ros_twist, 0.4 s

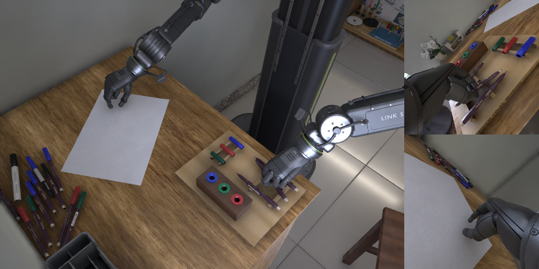R 470 -230 17, 28 -7 -96, 93 -24 29, 8, tips 13 25 104, 13 54 105, 5 37 63, -8 34 56, -18 33 50. L 352 243 33, 6 -6 -100, -96 26 -8, 5, tips 12 -31 104, 20 -49 105, 6 -49 105, -8 -33 52, -17 -33 47. Base. Camera 788 415 763, -44 -42 -79, -71 71 2

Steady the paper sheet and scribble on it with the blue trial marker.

right_twist: {linear: {x: 0.000, y: 0.000, z: 0.000}, angular: {x: 0.00, y: 0.00, z: 0.00}}
right_gripper: {position: 0.010}
right_thumb: {thumb_x: -0.002, thumb_y: -0.003, thumb_z: 0.000}
right_index: {index_x: 0.000, index_y: 0.000, index_z: 0.000}
right_middle: {middle_x: 0.000, middle_y: 0.000, middle_z: 0.000}
right_ring: {ring_x: 0.000, ring_y: 0.000, ring_z: 0.000}
right_little: {little_x: 0.000, little_y: 0.000, little_z: 0.000}
left_twist: {linear: {x: 0.005, y: -0.031, z: 0.108}, angular: {x: 0.15, y: -0.09, z: -0.22}}
left_gripper: {position: 0.000}
left_thumb: {thumb_x: 0.000, thumb_y: 0.000, thumb_z: 0.000}
left_index: {index_x: 0.000, index_y: 0.000, index_z: 0.000}
left_middle: {middle_x: -0.001, middle_y: 0.003, middle_z: -0.001}
left_ring: {ring_x: 0.000, ring_y: 0.000, ring_z: -0.006}
left_little: {little_x: -0.001, little_y: 0.000, little_z: -0.003}
cmd_vel: {linear: {x: 0.000, y: 0.000}, angular: {z: 0.000}}
